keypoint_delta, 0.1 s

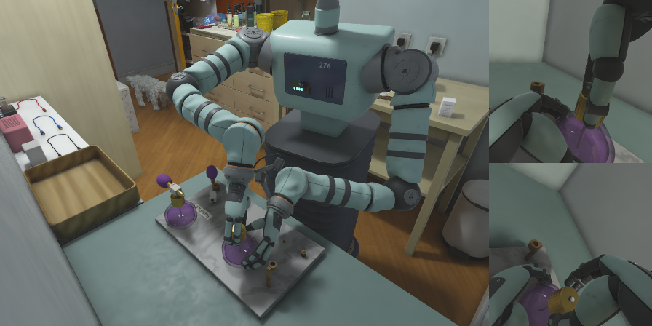R -31 489 450, 0 100 3, -30 2 -96, 40, tips 12 13 104, 18 66 105, 4 65 105. L -28 544 447, -82 53 -21, -24 0 97, 76, tips 13 11 103, 18 -77 106, 4 -79 106. Base. Camera 591, -2 57 82, 100 4 0

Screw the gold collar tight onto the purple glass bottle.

R498501499477499503527499499t500500500i500501499m500500500 L500500500504501485496501514t500474503i499520499m501511500 B500500500
